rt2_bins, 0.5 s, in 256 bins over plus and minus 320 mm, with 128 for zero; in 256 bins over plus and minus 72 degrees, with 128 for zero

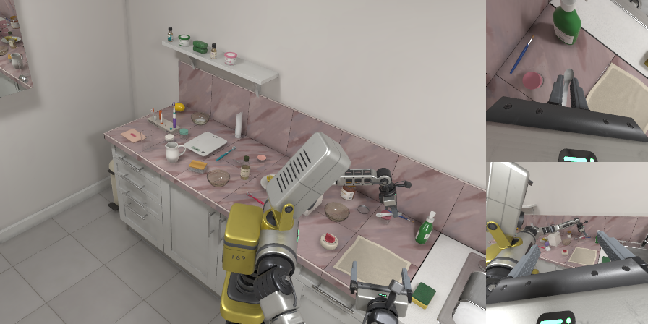R 304 -249 526, 10 99 -7, 99 -9 12, 110. L 568 473 139, 48 -1 -88, -12 -99 -6, 14. Base. Camera -1 -1004 1325, -7 82 -57, 99 14 8

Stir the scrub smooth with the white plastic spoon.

0 128 128 128 128 128 128 0 142 124 153 123 95 141 255 128 128 128
